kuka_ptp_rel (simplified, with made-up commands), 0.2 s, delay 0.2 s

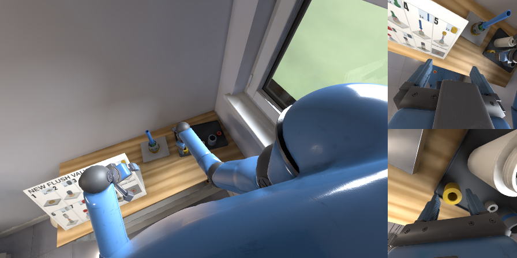R joints -1 13 68 0 -82 154, 509 -207 50, 0 0 -100, 46 -89 0, 62. L joints -17 -6 137 0 -111 24, 403 115 308, 33 -10 -94, 9 -99 14, 94. Torso joints 836. Base. Camera 91 -35 949, 48 -27 -83, -50 -87 0

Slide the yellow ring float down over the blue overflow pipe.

R: PTP_REL {A1 0.02, A2 0.16, A3 -0.36, A4 0.01, A5 0.12, A6 -0.02}
R: GRIP(40.4)
L: PTP_REL {A1 -0.03, A2 0.04, A3 -0.05, A4 -0.02, A5 -0.01, A6 0.02}
